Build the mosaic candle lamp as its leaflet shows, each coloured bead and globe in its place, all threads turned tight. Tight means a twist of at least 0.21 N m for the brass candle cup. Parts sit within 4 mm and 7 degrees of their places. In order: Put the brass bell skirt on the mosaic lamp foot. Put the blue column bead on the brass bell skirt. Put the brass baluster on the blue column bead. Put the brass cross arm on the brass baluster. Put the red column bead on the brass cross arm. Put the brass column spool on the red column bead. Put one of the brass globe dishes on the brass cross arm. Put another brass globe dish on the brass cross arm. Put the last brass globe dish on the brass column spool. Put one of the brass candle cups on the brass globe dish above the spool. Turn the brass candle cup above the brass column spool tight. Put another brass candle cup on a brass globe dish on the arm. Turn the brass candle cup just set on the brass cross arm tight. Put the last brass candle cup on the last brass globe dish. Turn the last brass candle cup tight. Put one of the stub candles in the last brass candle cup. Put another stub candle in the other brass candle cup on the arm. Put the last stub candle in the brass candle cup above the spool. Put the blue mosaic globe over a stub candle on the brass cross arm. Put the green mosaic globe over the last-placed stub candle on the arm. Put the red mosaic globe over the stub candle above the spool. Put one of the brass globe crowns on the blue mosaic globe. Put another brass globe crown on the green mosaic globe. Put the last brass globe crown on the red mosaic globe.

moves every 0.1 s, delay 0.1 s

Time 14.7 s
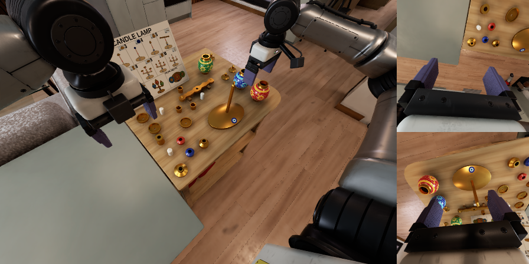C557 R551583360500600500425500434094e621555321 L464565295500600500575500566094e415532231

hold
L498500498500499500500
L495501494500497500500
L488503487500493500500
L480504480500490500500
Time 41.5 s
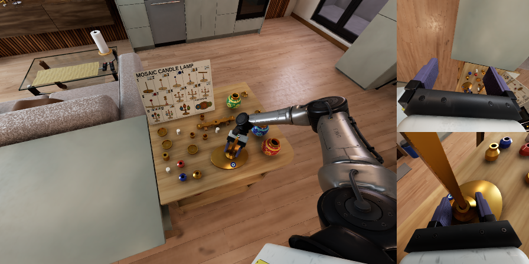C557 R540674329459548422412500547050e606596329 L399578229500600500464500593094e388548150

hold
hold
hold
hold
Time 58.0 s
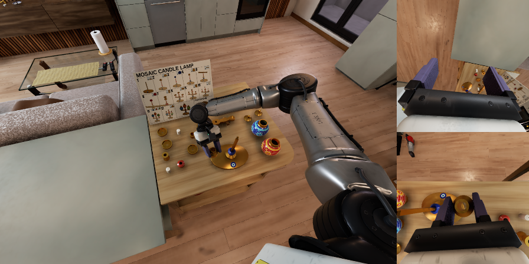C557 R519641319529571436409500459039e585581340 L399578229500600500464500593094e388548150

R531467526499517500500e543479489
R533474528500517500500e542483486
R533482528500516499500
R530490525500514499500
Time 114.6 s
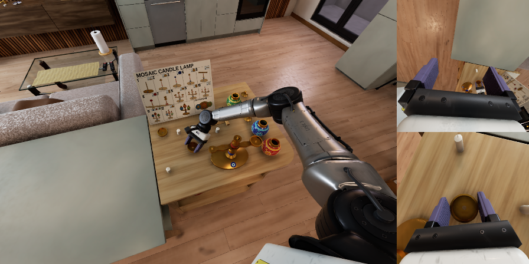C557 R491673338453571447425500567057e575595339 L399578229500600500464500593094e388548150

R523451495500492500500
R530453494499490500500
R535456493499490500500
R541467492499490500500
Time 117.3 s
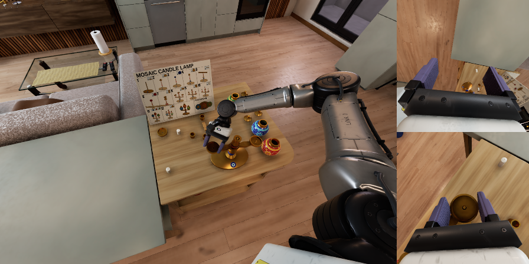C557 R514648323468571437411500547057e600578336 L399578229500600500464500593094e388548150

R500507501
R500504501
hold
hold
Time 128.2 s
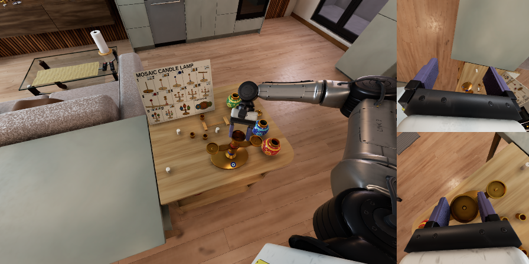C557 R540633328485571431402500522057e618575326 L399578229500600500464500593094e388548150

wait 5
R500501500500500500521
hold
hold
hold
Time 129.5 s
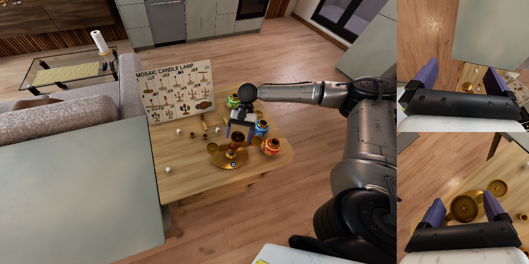C557 R540634328485571431402500522078e617575327 L399578229500600500464500593094e388548150

R500496502
R501490504
R499487512502499500468e497494503
R496487522505497499500
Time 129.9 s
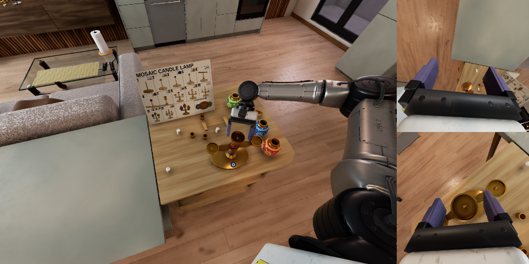C557 R541631330485572432402500521078e617574327 L399578229500600500464500593094e388548150

R490497530508495499500
R483513535511493498500
R479525538513491498500
R478529539514490498500
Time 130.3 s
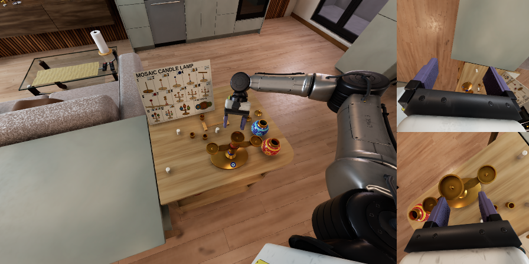C557 R535633343492580440401500513056e610574331 L399578229500600500464500593094e388548150

R478529540514490499500
R478529540515491499500e461506515
R478529540515491500500
R478528541515491501500
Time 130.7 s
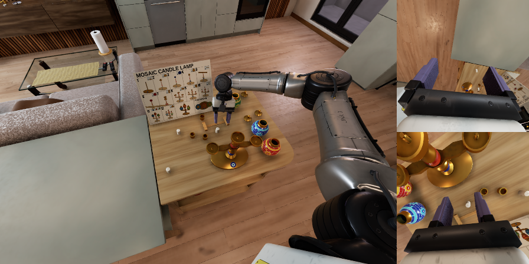C557 R525646362501591459400500497046e590578339 L399578229500600500464500593094e388548150

R478528541515490501500
R477528541515490501500
R476529540515491502500
R477528540515491503500e461513503
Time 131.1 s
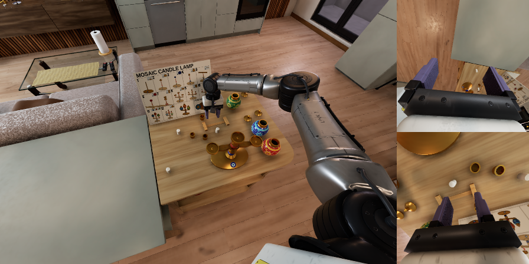C557 R515658379503598479401500483046e574584342 L399578229500600500464500593094e388548150

R479527538514491503500
R480523535513492503500
R485518527510494502500
R490512517507496502500
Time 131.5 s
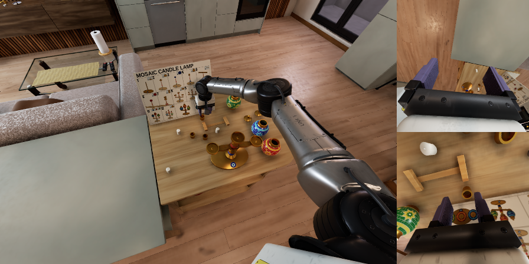C557 R507668393501600496404500472046e559590341 L399578229500600500464500593094e388548150

R495507509504497501500
hold
R499501501501500500500
hold
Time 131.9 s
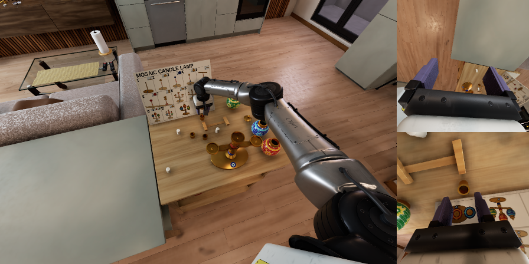C557 R505669396500600499405500470046e556592340 L399578229500600500464500593094e388548150

hold
hold
R500508500
R500516500
R499524498
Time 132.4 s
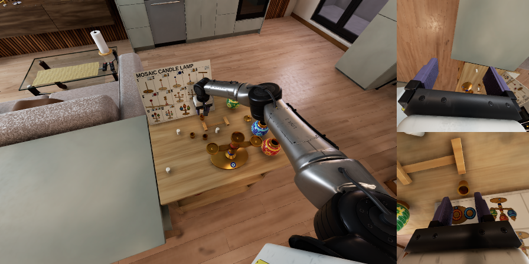C557 R505673396500600500405500470046e555594340 L399578229500600500464500593094e388548150

R499528498
R499524499
R499517499
R500508500
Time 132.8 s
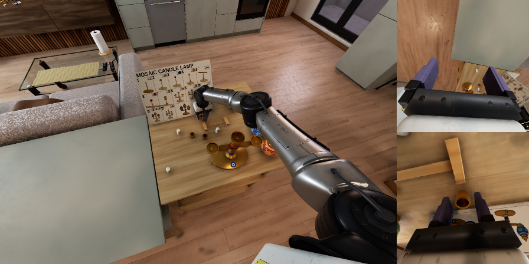C557 R505682395500600500405500470046e550599337 L399578229500600500464500593094e388548150

hold
hold
R500500500500500500460
R500500500500500500460
R500500500500500500460
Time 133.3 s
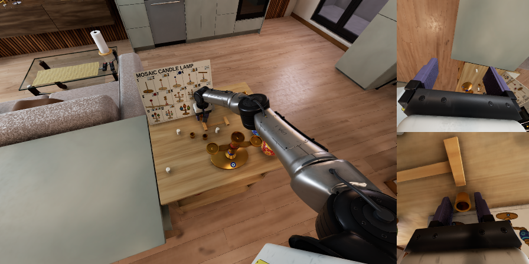C557 R505683395500600500405500470046e549601337 L399578229500600500464500593094e388548150

hold
R500500500500500500461
hold
hold
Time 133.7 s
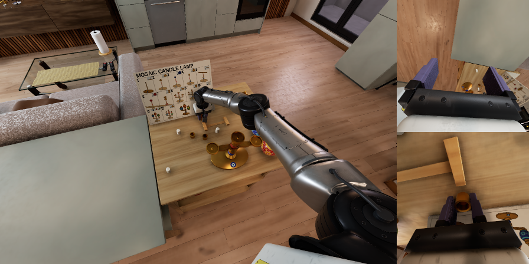C557 R505683395500600500405500470029e549601337 L399578229500600500464500593094e388548150

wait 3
R500492500
R500482499
R503468496500497500500e526473511
R507460490500493500500
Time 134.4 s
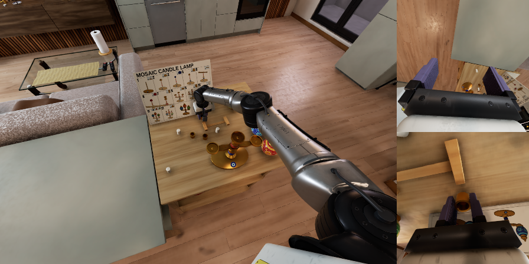C557 R505678395500600500405500470029e555595340 L399578229500600500464500593094e388548150

R513461479500488500500
R518467469499484500500
R520471464499482500500
R520472465499481500500
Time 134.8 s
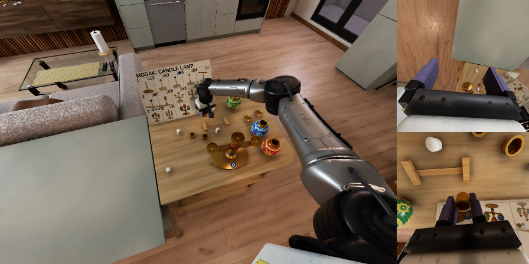C557 R511663385500600501412500452029e575583342 L399578229500600500464500593094e388548150

R520472465499480500500e540481495
R520471465499481500500e538482493
R519472464499481500500e537483491
R520473464499480500500
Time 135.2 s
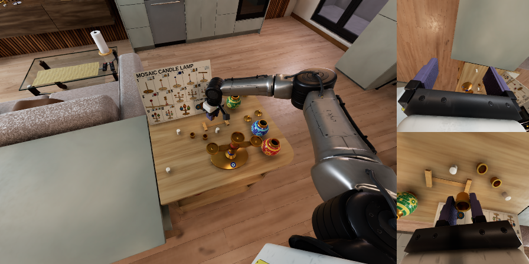C557 R519651370500600500429500430029e592576339 L399579229500600500464500593094e388549150

R520472464500480500500
R520472465500481499500
R519472465499481499500
R519472465499480500500
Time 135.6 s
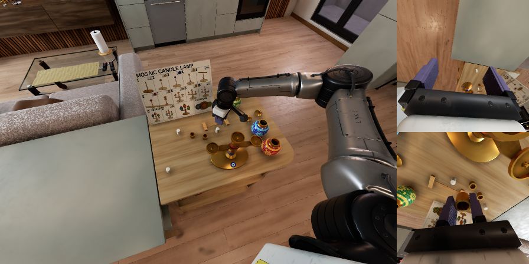C557 R527640356500600501449501414029e603572335 L399578229500600500464500593094e388548150

R520472465500480500500
R520473465500481500500
R519476467499482499500
R516480471499484499500
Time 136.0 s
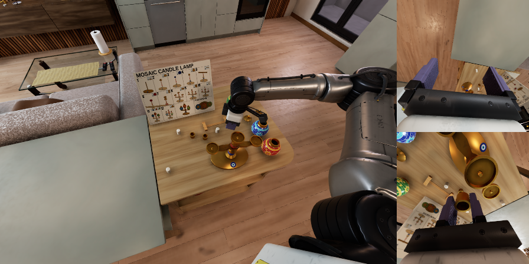C557 R536627340499600501478501402029e618570327 L399578229500600500464500593094e388548150

R512488478499488500500
R508495486500489500500
R504498493500474500500
R501499498500455500500
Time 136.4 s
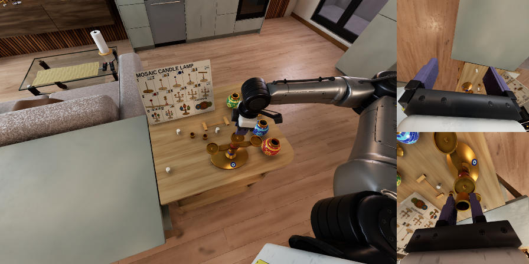C557 R541623331500600500499500400029e622569323 L399578229500600500464500593094e388548150

R500500500500446500500
R500500500500445500500
R500500500500444500500
R500500500500444500500
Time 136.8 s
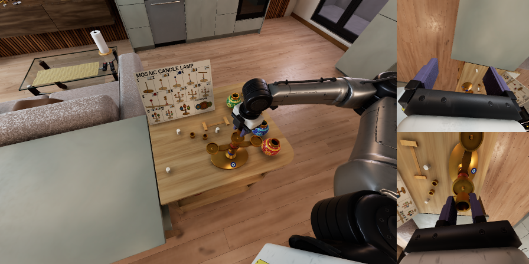C557 R541623331500600500570500429029e622570323 L399578229500600500464500593094e388548150

R500500501500444500500
R500500500500444500500e499497501
R500500500501444500500
R500499500501444500500
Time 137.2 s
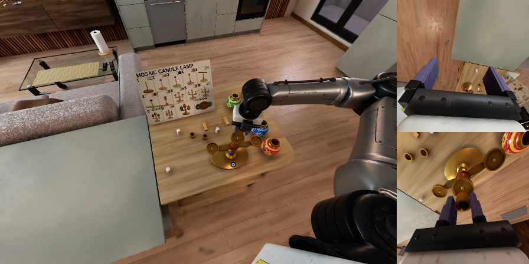C557 R541623331500600500600500504029e622569323 L399578229500600500464500593094e388548150

R500500500500444500500
R500500500500444500500
R500500500500444500500
R500499500500448500500
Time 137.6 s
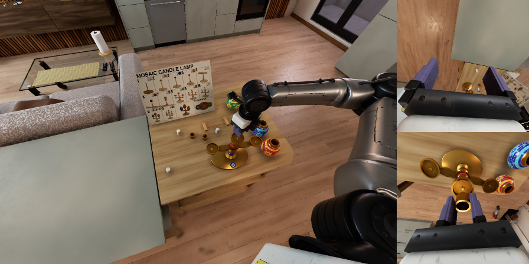C557 R541624331500600500572500570029e622570323 L399579229500600500464500593094e388549150

R500499500500467500500
R500500500500488500500
hold
hold
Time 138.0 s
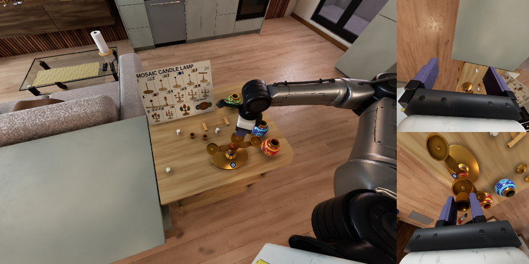C557 R541623331500600500529500596029e622570323 L399579229500600500464500593094e388549150

R500500500500500500500
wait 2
R500507500
R500514500
R500517500500500501500
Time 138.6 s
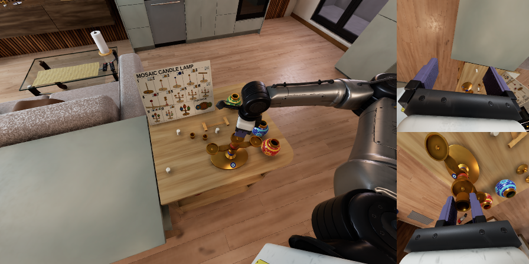C557 R541627331500600500529500596029e622571323 L399579229500600500464500593094e388549150

R501515500
R501511500
R500508500
R499506500
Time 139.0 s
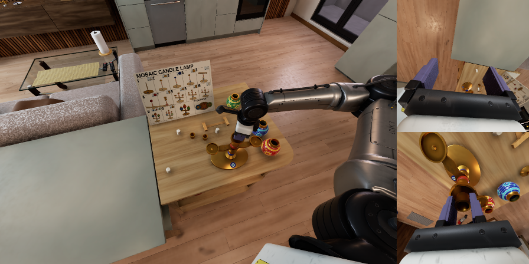C557 R541632331499600500529500596029e622572323 L399579229500600500464500593094e388549150

R500505500
R500503500
hold
hold
R500501500500522500500
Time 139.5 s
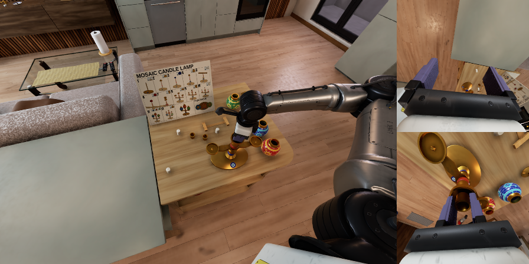C557 R541633331499600500529500596029e622572324 L399579229500600500464500593094e388549150

R500501500500545500500
R500501500500555500500
R500501500500556500500
R500501500500555500500
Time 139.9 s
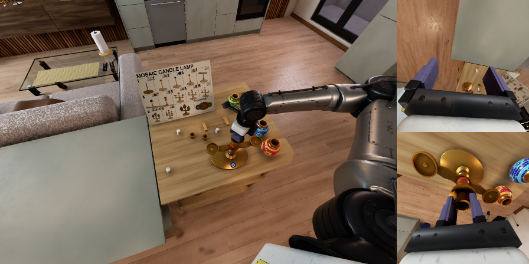C557 R541633331499600501573500568029e622572324 L399579229500600500464500593094e388549150

R500500500500555500500
R500500500500556500500
R500501500500556500500
R500501500500555500500
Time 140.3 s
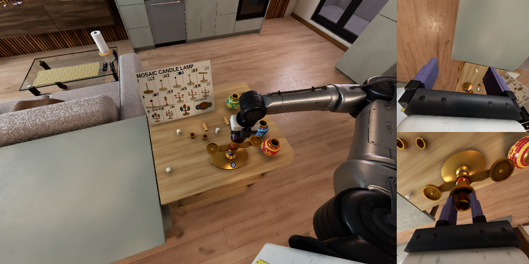C557 R541633331500600501598500483029e621573324 L399579229500600500464500593094e388549150

R501501500500555500500
R501501500500555500500e500498501
R501501500500555500500
R501501500500556500500
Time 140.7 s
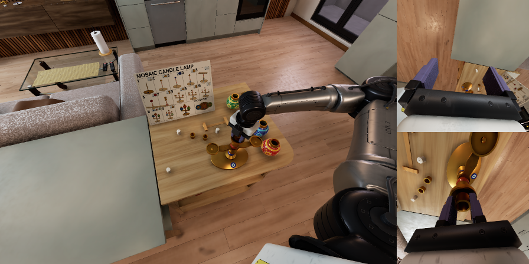C557 R541633331501600501555500417029e621573324 L399579229500600500464500593094e388548150

R501501500500556500500
R501501500500555500500
R501501500500555500500
R501501500500555500500
